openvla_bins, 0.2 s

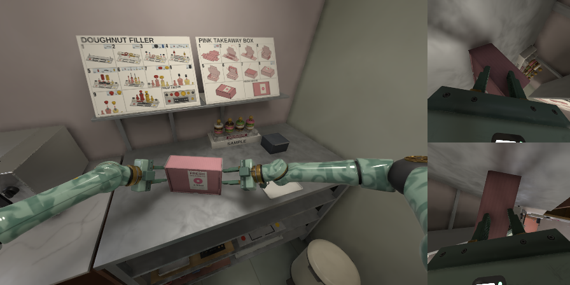R 50 143 596, -86 19 47, -8 87 -49, 38. L -209 132 597, 50 15 85, 5 -99 15, 38. Base. Head -18 35. Camera 556, 0 -82 -57

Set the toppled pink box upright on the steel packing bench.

124 126 126 107 119 122 88 125 133 116 108 118 120 88 128 128 128 128 128
